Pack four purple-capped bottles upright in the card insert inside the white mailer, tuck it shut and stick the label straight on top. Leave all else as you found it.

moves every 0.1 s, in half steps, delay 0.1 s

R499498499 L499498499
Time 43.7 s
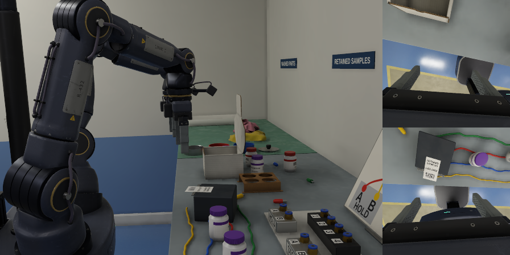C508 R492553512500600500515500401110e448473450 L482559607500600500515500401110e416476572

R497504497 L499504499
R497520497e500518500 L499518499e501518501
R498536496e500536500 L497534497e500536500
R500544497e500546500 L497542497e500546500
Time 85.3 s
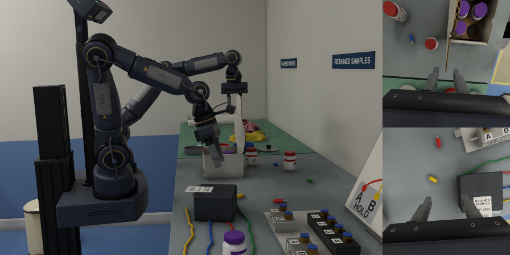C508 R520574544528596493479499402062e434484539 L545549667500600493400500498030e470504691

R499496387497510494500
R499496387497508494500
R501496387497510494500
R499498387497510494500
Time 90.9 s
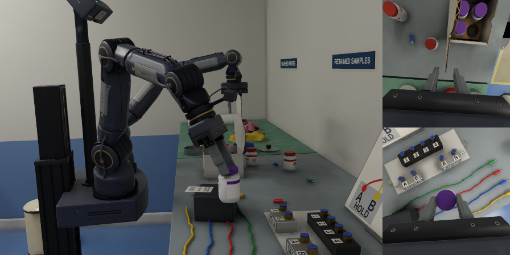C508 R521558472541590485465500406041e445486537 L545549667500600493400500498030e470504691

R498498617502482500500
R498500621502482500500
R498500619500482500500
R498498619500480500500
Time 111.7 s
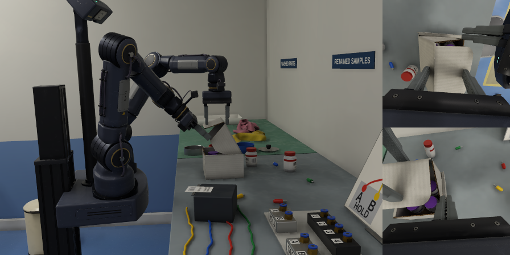C508 R515565609571571504503502400000e444483546 L523555630498600500400498498069e462494677

R567518506523490527500
R563518509525488525500
R551516506525488525500
R545514503525490525500
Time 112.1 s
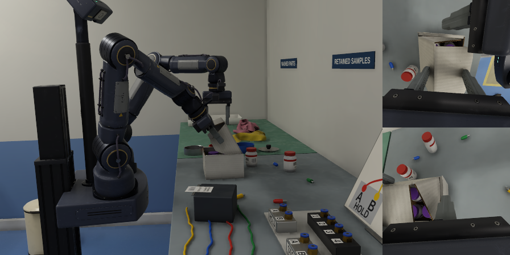C508 R528568607556580520508519402000e448484545 L524555630498600500400498498069e462494677

R536514502525488525500
R530514498525488525500
R528514497525488525500
R526512497525488525500e561536469
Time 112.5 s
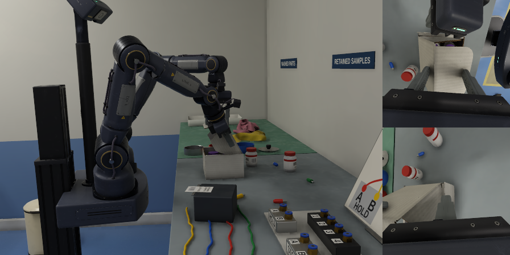C508 R537572607539584538510537408000e457487543 L523555630498600500400498498069e462494677

R526512499525488525500
R528512499525488527500
R531514508525488527500
R535518520525488525500
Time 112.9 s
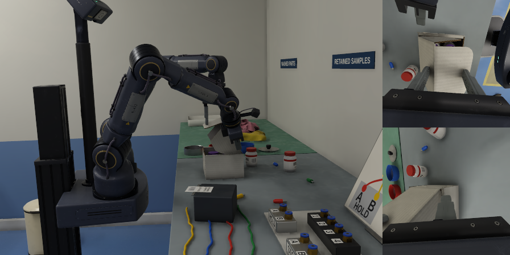C508 R543575606519581555508555417000e470495537 L523555630498600500400498498069e462494677

R536524546521490524500
R532530567518492520500
R517536581514494514500
R501536574
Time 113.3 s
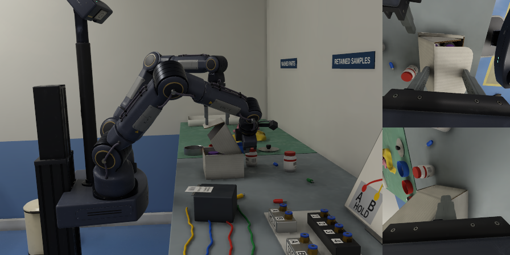C508 R550580614501573569503569427000e487508537 L523555630498600500400498498069e461494677

R486526554
R480514533500500500500
R486506514
R493502505
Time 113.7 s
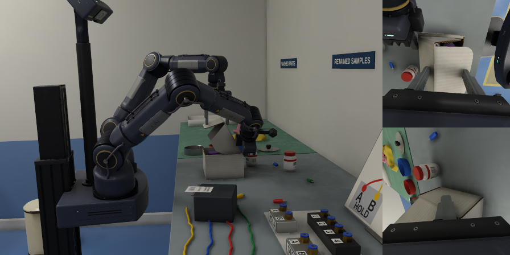C508 R549585626498571571502571429000e493512542 L523555630498600500400498498069e461494677

hold
hold
L490514499500500502500
L484528498500500504500
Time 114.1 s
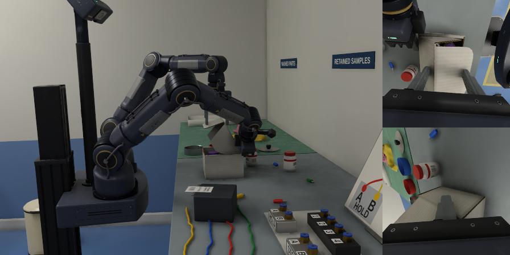C508 R549586627498571571502571429000e493512542 L523555630498600500400498498069e461494677

L480536498499500492500
L482538500500500480500
L490536501501500476500
L500536502502500482500
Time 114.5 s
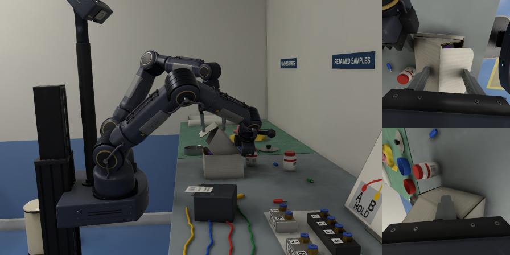C508 R549586627498571571502571429000e493512542 L520562630505600500400505498069e458492679

L506536501501500488500
L510534501499500492500
L508532501499500490500
L502526502500500486500
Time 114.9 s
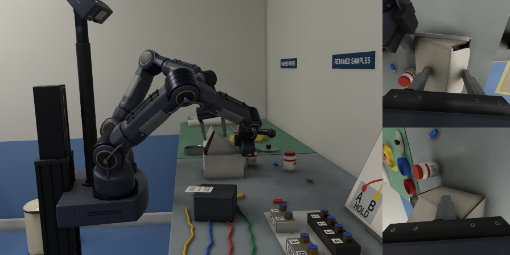C508 R549586627498571571502571429000e493512542 L522569630514599500401514498069e456491680

L496522500500500482500
L492520501501500478500
L492520501501500476500
L490520501501500476500
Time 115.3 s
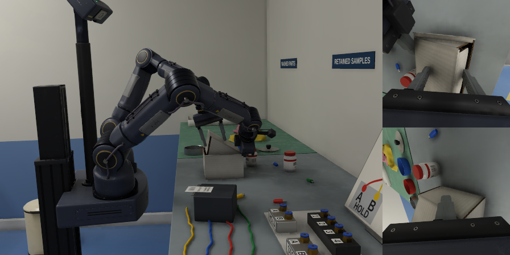C508 R549586627498571571502571429000e493512542 L521573630525597501403525498069e453489680

L488514501501500492500
L484508500499500510500
L484508500499500524500
L486510500500500530500
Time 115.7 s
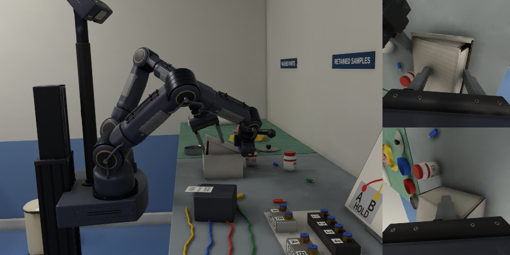C508 R549586627498571571502571429000e493512542 L519576630530595501405530498070e450488680

L488512499498500534500
L490510499498500536500
L494510501498500534500
L494512501500500532500
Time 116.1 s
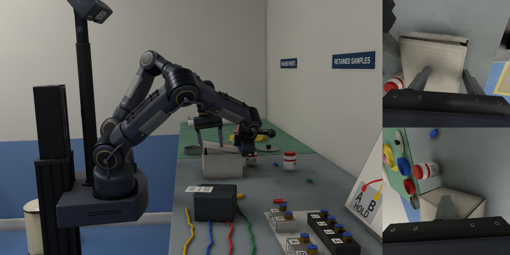C508 R549586627498571571502571429000e493512542 L517578630508600500400508498069e458492680

L496514500499500528500
L496514500499500522500
L498510500499500512500
L498506500
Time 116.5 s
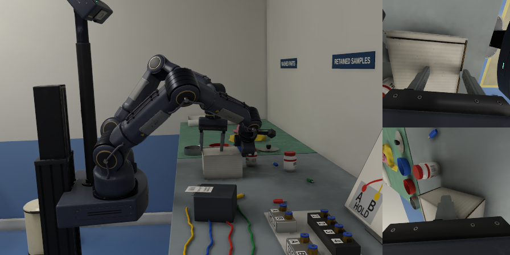C508 R549586627498571571502571429000e493512542 L517581630491600500400491497069e465497678

hold
hold
R502478482 L509478505500500500460
R506456461500500500534 L523454511500500498460
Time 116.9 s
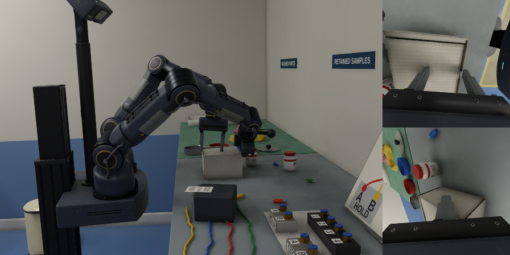C508 R549586626498571571502571429000e493512542 L517581630491600500400491497069e466497678

R507438439502502500500 L553444524499500490460
R498438428504504500500 L576454533500502484500
R478452414510512501500 L583462537500500482500
R455476411514516502500 L564472529500500484460
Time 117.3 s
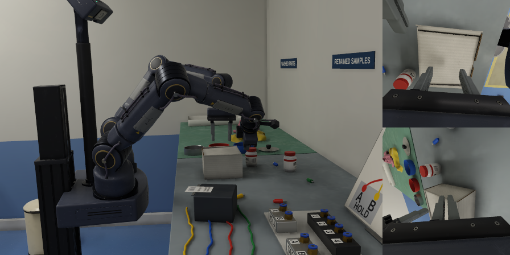C508 R549574613500569572500572431013e486508536 L530571635498600500400498498048e466498679

R443490410517520504500 L532484516501500490460
R441492410519520504500 L511494507
R441494412519520504500
R441494412519520504500
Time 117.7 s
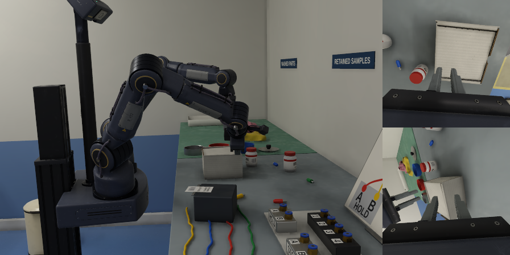C508 R538572594509560580489580441034e469502525 L536568638504600500400504498011e468499679

R441494410519522504500
R439494410518522502500
R441494412516520502500
R441494410519520504500
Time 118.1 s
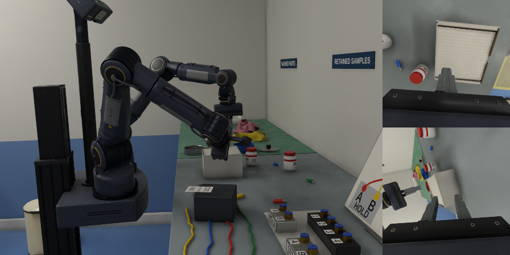C508 R526571575522549584479587455034e452496522 L536568638504600500400504498000e468499679

R443494410519520504500
R441494410519520504500
R441494408519520504500
R441494408519520504500
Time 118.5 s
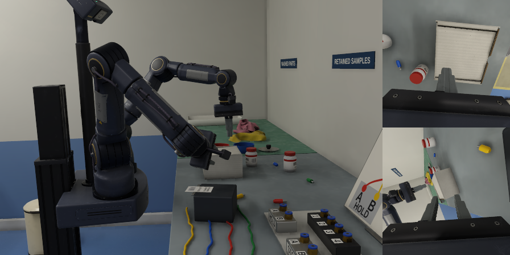C508 R514569556533538586472591470034e443492525 L536568638504600500400504498000e468499679

R441494406519520504500e478506486
R443494410519520504500
R441496408519520504500
R441496406519520504500
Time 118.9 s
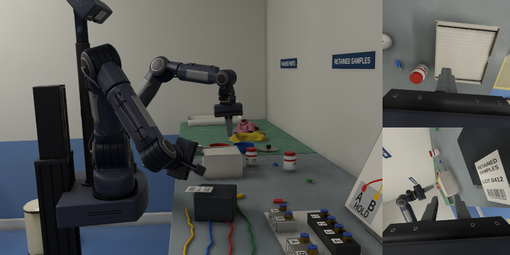C508 R503568537546528585466593488034e438493523 L536568638504600500400504498000e468499679

R441498408518520502500
R446506414516520502500
R461534438512514503500
R475560463508508503500
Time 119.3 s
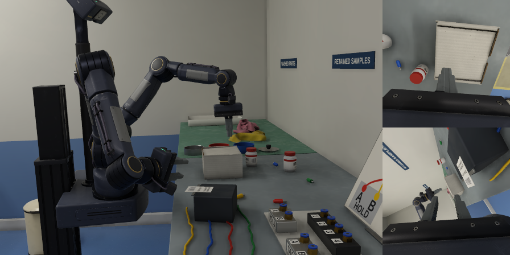C508 R491569518557519580464593504034e435497517 L536568638504600500400504498000e468499679

R493570489504504502500
R500558502
R501536508
hold
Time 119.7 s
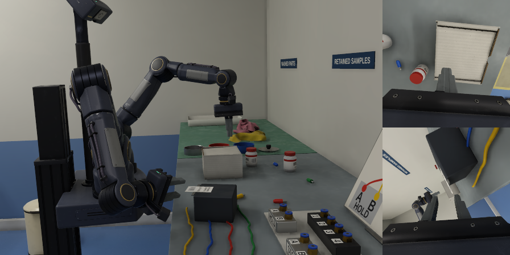C508 R490582516559517579463593508034e435506507 L536568638504600500400504498000e468499679

hold
hold
R508506517
R520512534
